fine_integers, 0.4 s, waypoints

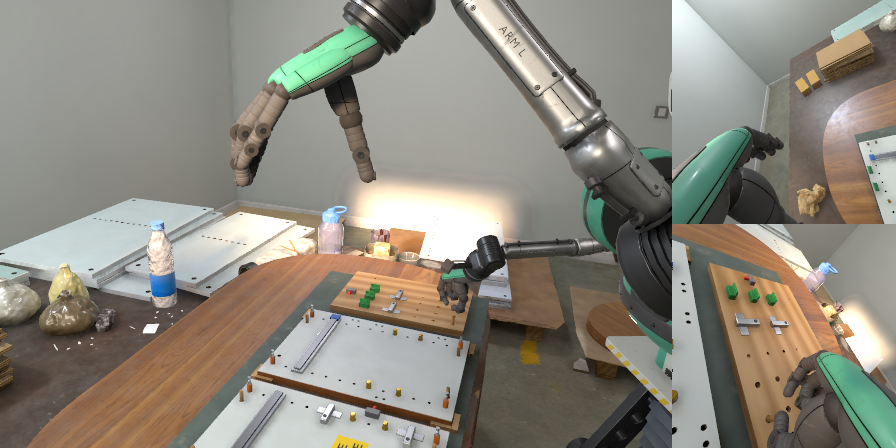R 237 -506 256, 0 0 -100, 34 -94 0, 8, tips 17 30 106, 18 63 108, 7 43 74, -10 40 66, -21 40 59. L 597 142 768, 0 0 -100, -100 0 0, 96, tips 15 12 123, 21 -106 124, 4 -106 125, -13 -107 122, -28 -104 102. Base. Camera 591 630 884, -5 -94 -33, -100 4 2
23686,-50646,25562,30928,5344,-64,796,1731,3039,10620,1799,6343,10791,664,4328,7371,-1002,4036,6599,-2099,3956,5940,59662,14231,76803,22209,-22177,-36,9600,1507,1200,12308,2107,-10565,12424,399,-10619,12530,-1252,-10690,12154,-2812,-10440,10220,0,0,0

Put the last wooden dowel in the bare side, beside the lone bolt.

22452,-50988,24001,31060,4749,-158,871,1732,3018,10600,1802,6323,10782,663,4330,7382,-1006,4031,6542,-2152,3958,5893,59732,14248,76765,22219,-22191,-10,9600,1507,1200,12308,2107,-10565,12424,399,-10619,12530,-1252,-10690,12154,-2812,-10440,10220,-1,-1,2
